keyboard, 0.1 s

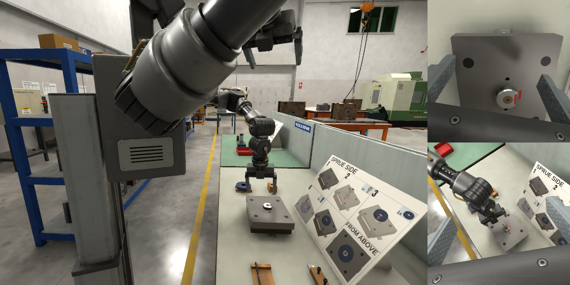R 163 -92 556, 42 58 70, 86 -1 -50, 110. L 211 402 786, 10 99 6, 96 -8 -26, 101. Base. Camera 515, 0 23 97, 100 0 0

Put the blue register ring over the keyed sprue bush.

L> a6 w22 i3 e5 l2 z9
